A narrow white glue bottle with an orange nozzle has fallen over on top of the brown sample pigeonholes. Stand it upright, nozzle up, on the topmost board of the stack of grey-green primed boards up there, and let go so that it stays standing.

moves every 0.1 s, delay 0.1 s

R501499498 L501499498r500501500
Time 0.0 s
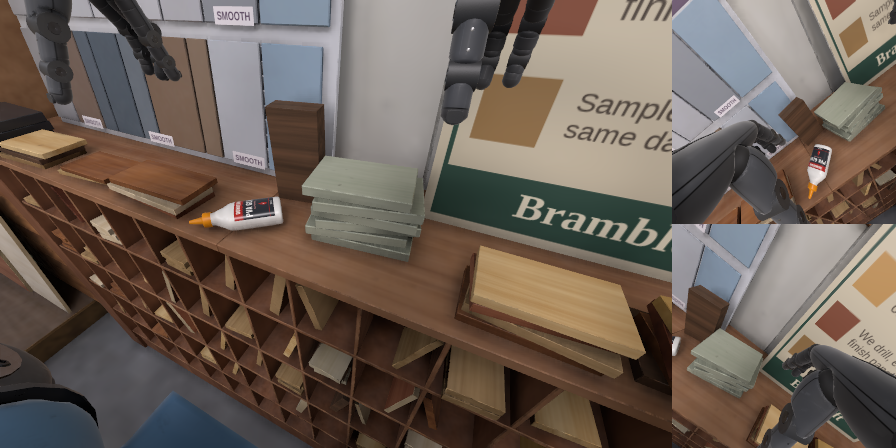C539 R528518314500600500543500590096t517487622i529606624m506607625r482607621e584485251 L442521338500600500457500410096t517513622i529394623m506393625r482393621e376511277

L503504502500499499500t500497501i500502501m500501500r500503500
L507511508500496499500t500488503i500506502m500504501
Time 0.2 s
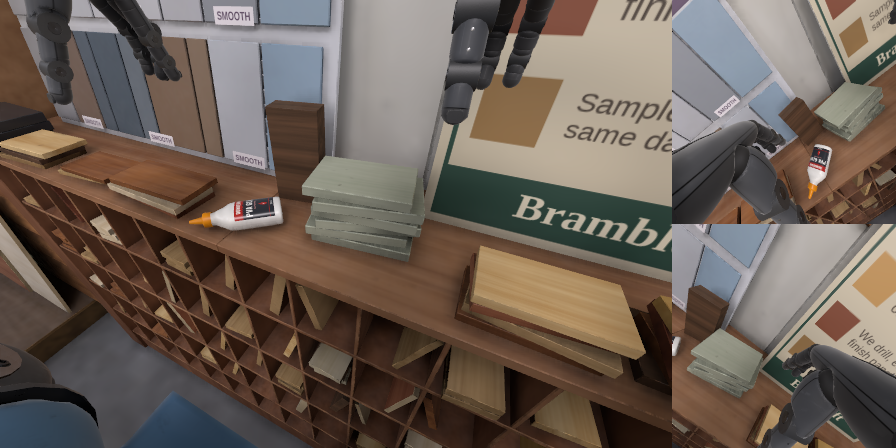C539 R528518314500600500543500590096t517487622i529606624m506607625r482607621e584485251 L443522338501600500457500410096t517512622i529394624m506393625r482394621e376512278

L512519514500493498500t500496501i500502501m500501500
L515526518500491497500t500487503i499508502m500506500
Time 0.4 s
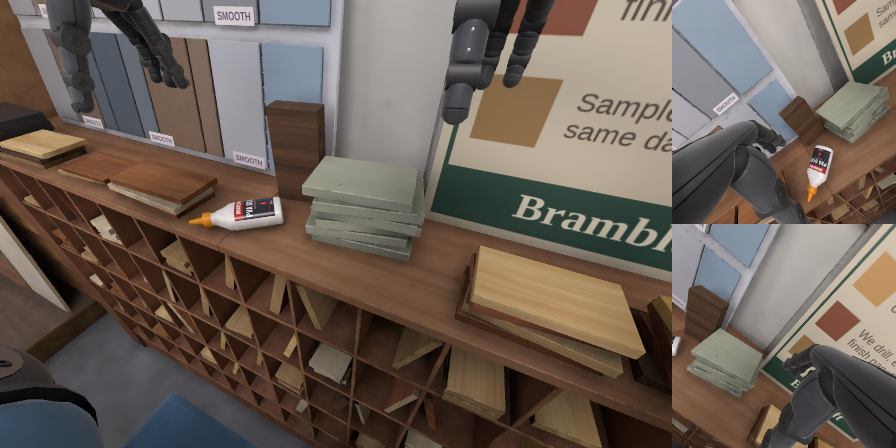C539 R529518314500600500543500590096t517487622i529606624m506607625r482607621e584485251 L444525341501600500461500408094t517507624i529397625m506395625r482396621e376512278

L517532521500490496500t500505499i500499500m500500499
L518537524500488495500i500497499
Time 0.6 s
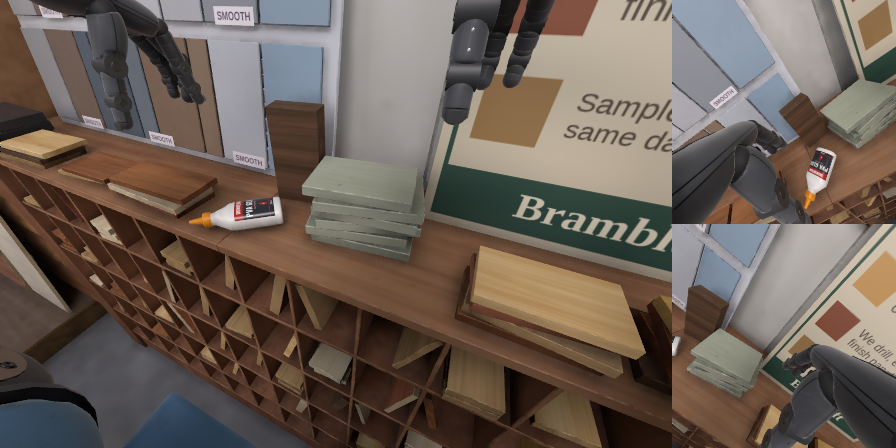C539 R529518314500600500543500590096t517487622i529606624m506607625r482607621e584485251 L448531345504600500467501406086t517503625i528402626m506397625r482396621e377511280

L519539524500486494500m500498500
L518541523500484493500
